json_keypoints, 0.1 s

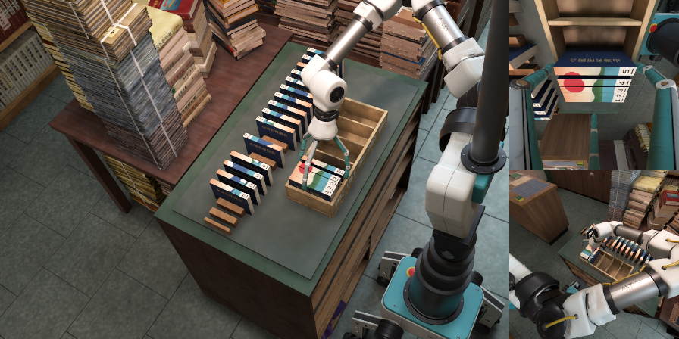R 433 -14 126, 0 35 -94, -87 47 18, 157, tips 0 -89 200, 78 46 199, -65 37 203. Base. Camera -18 717 1397, 40 -42 -81, -84 -52 -15
{"arm": {"points": [432.7, -55.6, 238.6, 509.1, -54.7, 110.7, 356.0, 27.4, 141.6], "thumb": [0.0, -89.1, 199.6], "index": [77.9, 45.9, 199.3], "middle": [-64.6, 37.0, 202.6]}, "base": [0.0, 0.0, 0.000]}

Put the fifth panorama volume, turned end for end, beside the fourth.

{"arm": {"points": [433.1, -55.4, 242.6, 511.5, -55.4, 114.4, 354.5, 28.8, 146.0], "thumb": [0.0, -91.6, 199.6], "index": [79.3, 45.6, 199.4], "middle": [-67.6, 39.0, 202.6]}, "base": [0.0, -0.1, 0.000]}
